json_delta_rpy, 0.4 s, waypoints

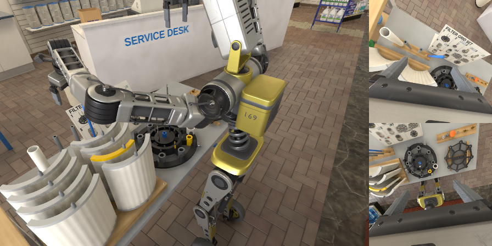R 394 -93 642, 0 0 -100, 0 -100 0, 110. L 558 383 457, 39 -5 -92, 22 -96 14, 110. Base. Camera -227 696 887, 46 -62 -63, -81 -59 0

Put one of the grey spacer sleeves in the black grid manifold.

{"right": {"position": {"x": -0.1, "y": 0.2, "z": 0.1}}, "left": {"position": {"x": -7.7, "y": 33.4, "z": -3.7}, "rotation": {"roll": 8.0, "pitch": 2.7, "yaw": 7.7}}, "base": {"forward": -0.1, "left": 0.0, "turn_left": 0.0}}
